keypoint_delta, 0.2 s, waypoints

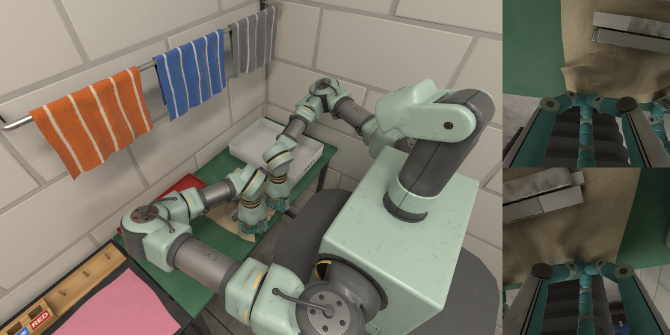R 72 794 572, 3 100 -4, 99 -3 16, 0, tips 0 -11 142, 5 2 141, -5 2 141. L -12 775 470, 4 100 -2, 0 2 100, 0, tips 0 8 143, 6 -3 143, -4 -2 143. Base. Camera 1625, -2 72 70, 100 3 0

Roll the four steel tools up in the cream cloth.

R497502500475500496521500504t500521487i475486478m527485476 L499501503502501529502498463t500477483i470517471m529517471 B500500500
